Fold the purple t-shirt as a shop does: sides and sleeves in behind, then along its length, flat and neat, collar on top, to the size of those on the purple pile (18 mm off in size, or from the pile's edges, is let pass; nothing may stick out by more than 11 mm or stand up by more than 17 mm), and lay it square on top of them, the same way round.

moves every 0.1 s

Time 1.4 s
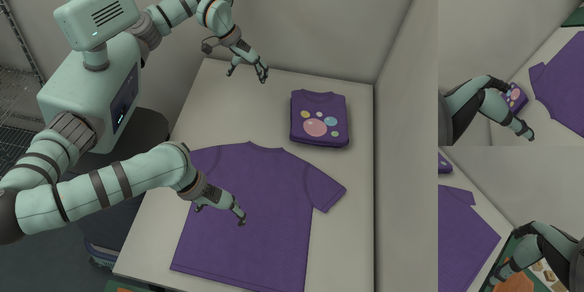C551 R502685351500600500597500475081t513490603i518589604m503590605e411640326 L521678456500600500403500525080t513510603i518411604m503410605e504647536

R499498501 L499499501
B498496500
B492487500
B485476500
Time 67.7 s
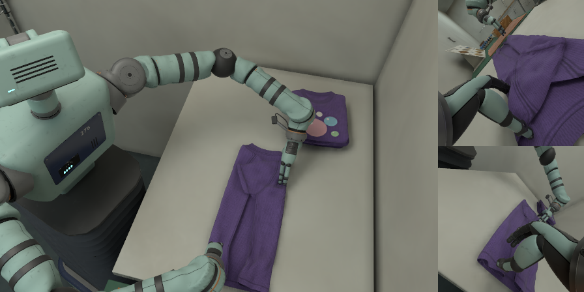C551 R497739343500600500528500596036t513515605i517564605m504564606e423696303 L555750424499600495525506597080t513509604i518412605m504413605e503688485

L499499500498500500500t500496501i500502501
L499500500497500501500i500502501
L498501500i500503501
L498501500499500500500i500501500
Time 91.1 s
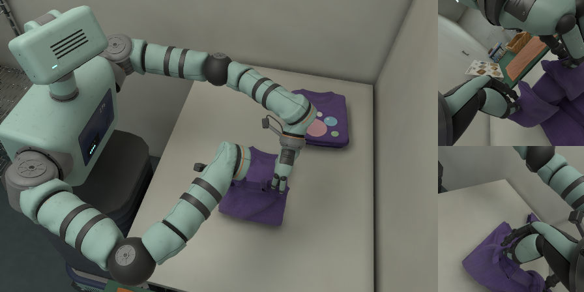C551 R512709394498600494527506596000t513536603i524544604m503546605e459675321 L541709385497599488524512596000t514466604i521454605m503454605e500678465

R503500515498500500500 L503500516498500500500
R504501517498500500500 L503501518498500501500
R504502519498501500500 L504501520498500501500
R504503520498501501500 L504502521497501501500
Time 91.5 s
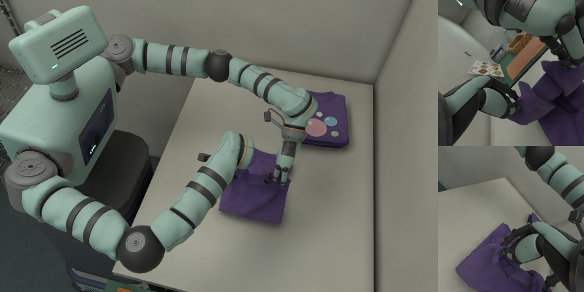C551 R514711401498600491528509596000t513536603i524544604m503546605e463674327 L543710392497599485524515596000t514466604i521454605m503454605e501680471

R505504521498500501500 L505504522497501501500
R506505523498500500500 L505505523497500501500
R505507524497500500500 L505507524497500501500
R505509524497500500500 L506509525497500501500
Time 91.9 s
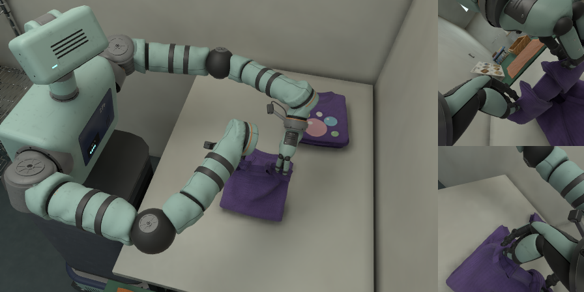C551 R516714410496599487528513595000t513536603i524544604m503546605e468674337 L546713402495598481524520595000t514466604i521454605m503454605e501684479

R506512524497500500500 L505512525496501501500
R506515523497500501500 L505514524496500501500
R505516522497500501500 L505516523496500501500
R505516521497500500500 L505517522496500501500
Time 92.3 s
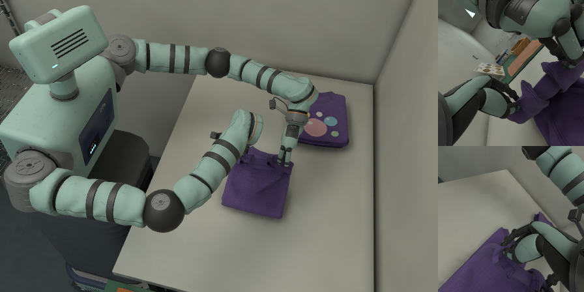C551 R519720421494598482527519594000t513536603i524544604m503546605e471676350 L549720412494596474524526593000t514466603i521454605m503453605e500690486

R504517520497500500500m501491496 L504518520497500501500
R503518518497500500500 L504518518497500501500
R503518516497500500500m500491496 L503518517497500501500e496516498
R503518514497500500500 L502518515497500500500e496518496
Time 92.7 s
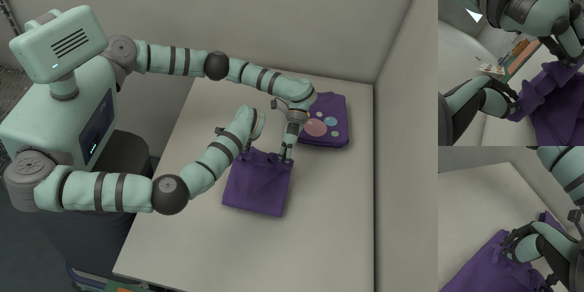C551 R522729429493597477527524593000t513536603i524544604m504546605e472680361 L551728421492595469523532592000t514466603i521454605m503453605e498696489

R502517512497500500500 L502519513498500500500
R502516511498500500500t503524488 L502517511498500501500
R501514509498500500500 L501514509498500501500
R501513507498500500500 L500513507498500500500e498508491
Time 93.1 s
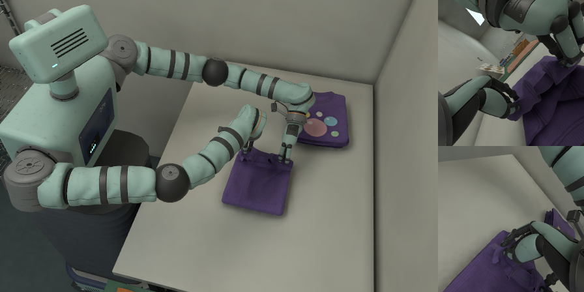C551 R523737434492596474527527592000t512536603i524543604m503546605e472683371 L553737426491593466523536591000t514466603i521454605m503453605e497701488

R500511505 L500511506e499507491
R499509504499500500500 L499509505499500500500
L498504502
R498500500m501490495
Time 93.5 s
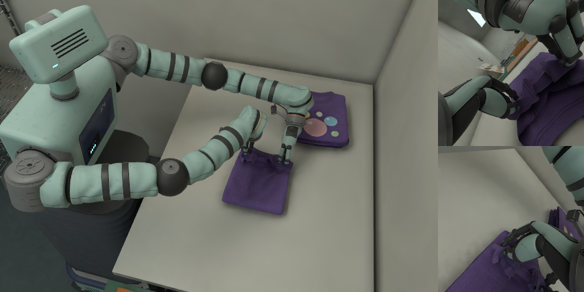C551 R524741436492596472527529592000t512536603i524543604m503546605e471686376 L553741428491593464523537590000t514466603i521454605m503453605e496703486

L498498500
L498497500500500500500
Ri493487494
hold
